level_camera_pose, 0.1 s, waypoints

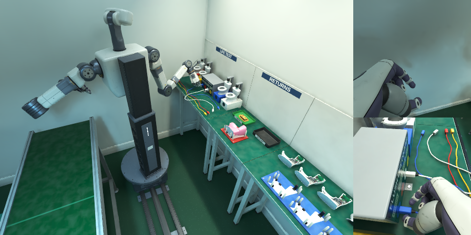R 205 848 1543, 47 83 31, 18 25 -95, 12, tips 15 28 124, 15 67 126, 6 44 72, -10 40 64, -22 39 57. L -731 769 1312, 51 82 26, 45 0 -89, 12, tips 15 -28 124, 15 -65 125, 6 -44 74, -10 -40 66, -22 -39 59. Base. Camera 894, -1 63 78, 100 2 0
R551712636547583531518525405012t500500500i500500500m500500500r500500500l500500500 L317692578551582526545500411012t500500500i500500500m500500500r500500500l500500500 B500500500

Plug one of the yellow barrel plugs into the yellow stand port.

R537704637541581542545522413013t500499500m500501501r500500501l500500502 L317692578551582527546501411012i499499500l501500500
